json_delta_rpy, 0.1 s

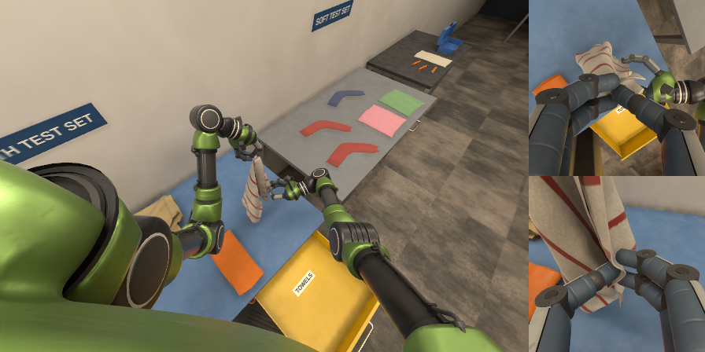R 558 166 1039, 5 90 -43, 100 -5 0, 0, tips 0 -5 141, 12 8 144, -12 5 144. L 538 237 1264, 21 -12 -97, 41 -89 20, 0, tips 0 4 142, 12 -6 144, -12 -5 144. Base. Head 20 55. Camera 103 26 1823, 54 20 -82, 34 -94 0

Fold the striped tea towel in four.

{"right": {"position": {"x": -1.1, "y": -1.2, "z": 0.3}}}
